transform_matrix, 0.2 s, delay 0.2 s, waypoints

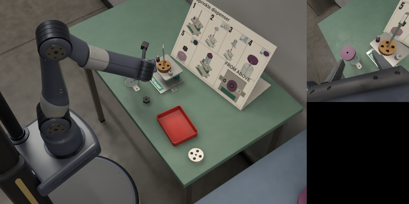R 450 -24 155, 38 60 -71, 84 -54 0, 78. Camera -182 -878 1361, 37 46 -81, 73 -68 -5
matrix: 0.381 0.844 0.377 0.450 0.596 -0.537 0.597 -0.024 0.706 -0.003 -0.708 0.155; gripper: 0.078

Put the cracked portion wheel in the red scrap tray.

matrix: 0.380 0.849 0.368 0.513 0.596 -0.529 0.604 -0.086 0.707 -0.011 -0.707 0.156; gripper: 0.077
